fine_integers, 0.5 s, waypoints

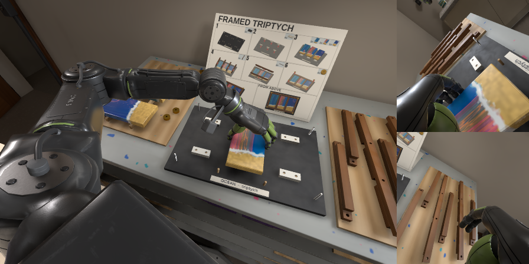R 441 -262 211, -1 0 -100, 100 1 -1, 66, tips 15 6 124, 24 87 125, 6 87 126, -10 40 66, -21 39 60. L 447 124 50, 18 -7 -98, -29 95 -12, 95, tips 16 16 120, 21 -94 125, 4 -94 126, -12 -89 122, -27 -91 109. Base. Head 37 50. Camera 83 46 496, 51 39 -77, 60 -80 0
44082,-26203,21106,-22059,-22249,50,6594,1489,629,12430,2354,8715,12512,648,8731,12558,-971,4026,6574,-2141,3913,5973,44742,12364,5029,-4517,29360,-1504,9530,1645,1595,12040,2073,-9441,12544,400,-9428,12569,-1205,-8873,12181,-2727,-9050,10869,0,0,0,6485,8716

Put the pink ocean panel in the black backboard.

44081,-26199,21094,-22060,-22254,54,6584,1497,599,12431,2348,8698,12512,651,8714,12556,-972,4029,6588,-2082,3899,5922,44833,12357,4543,-4398,29228,-1519,8068,1346,895,12240,2106,-8397,12635,399,-8799,12546,-1168,-8801,12189,-2715,-9037,10873,1,0,0,6463,8716
